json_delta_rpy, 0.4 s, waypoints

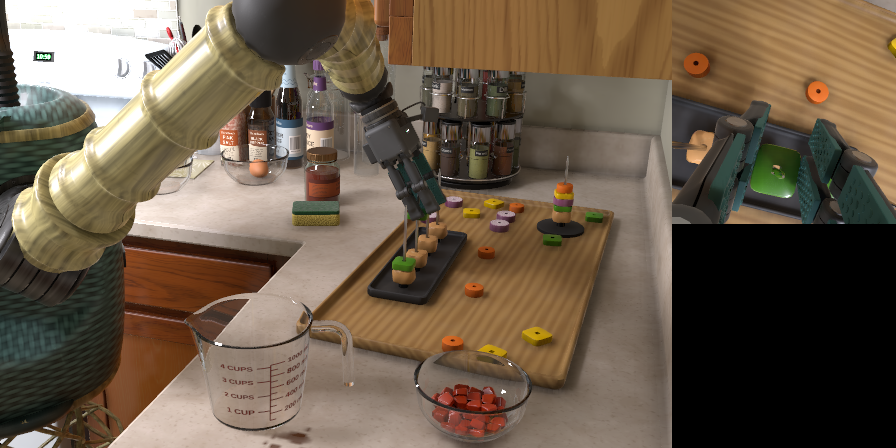R 670 -205 1055, 37 -34 -87, -67 -74 1, 32. Base. Camera 76 -1314 1490, 34 87 -36, 93 -37 0

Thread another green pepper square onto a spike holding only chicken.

{"arm": {"position": {"x": -0.6, "y": 0.1, "z": -55.8}, "rotation": {"roll": -0.1, "pitch": 0.1, "yaw": 0.0}, "grip": 0.27}, "base": {"forward": 0.2, "left": 0.0, "turn_left": 0.0}}
